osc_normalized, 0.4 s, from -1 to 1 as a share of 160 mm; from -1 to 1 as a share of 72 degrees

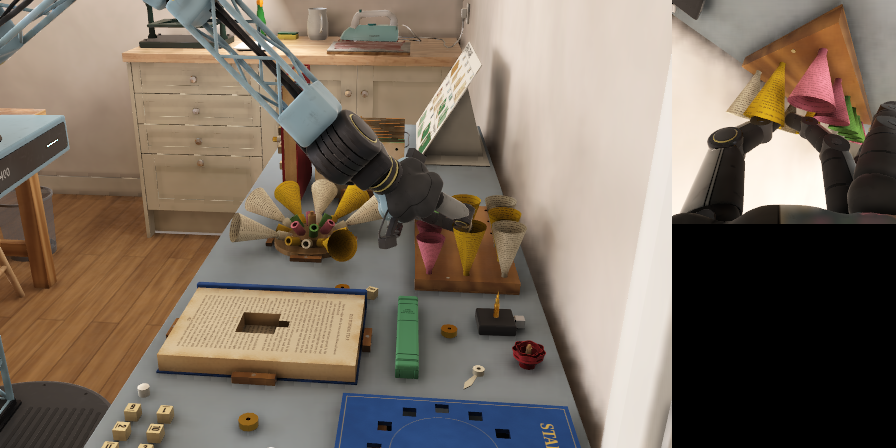R 983 -139 931, 66 44 -60, -67 70 -23, 3, tips 0 -15 176, 30 122 159, 0 11 178, -30 122 160. Base. Camera 831 -1224 1379, -4 92 -38, 100 4 0

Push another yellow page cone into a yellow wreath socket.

[0.001, 0.000, 0.021, 0.000, 0.000, 0.000, 1.00, 0.000, 0.011, -0.007, 0.000, -0.014, 0.009, 0.000, -0.031, -0.015, 0.000, -0.011, 0.007, 0.000, 0.000, 0.000]
